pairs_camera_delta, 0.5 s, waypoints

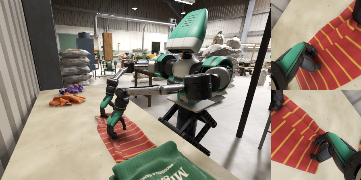R -166 166 905, 31 84 44, -82 47 -33, 40, tips 15 19 125, 21 74 125, 4 74 125, -12 75 122, -28 77 109. L -87 222 721, 34 85 40, 87 -45 21, 40, tips 15 -19 125, 21 -73 125, 4 -74 125, -13 -75 122, -28 -77 109. Base. Camera 1268, 1 -96 -29

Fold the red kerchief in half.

R: position x=-3 y=+3 z=+0 rotation rx=+0.1 ry=+0.0 rz=-0.1 grip=+1 thumb thumb_x=+0 thumb_y=+0 thumb_z=+0 index index_x=+1 index_y=+2 index_z=+0 middle middle_x=+0 middle_y=+1 middle_z=+1 little little_x=+0 little_y=-1 little_z=+0 | L: position x=-2 y=+4 z=+0 rotation rx=+0.0 ry=+0.0 rz=-0.1 grip=+1 thumb thumb_x=+0 thumb_y=+1 thumb_z=+0 index index_x=+1 index_y=-2 index_z=+1 middle middle_x=+1 middle_y=-1 middle_z=+1 ring ring_x=+0 ring_y=+0 ring_z=+0 little little_x=+0 little_y=+1 little_z=+0 | base forward=+0 left=+0 turn_left=+0.0
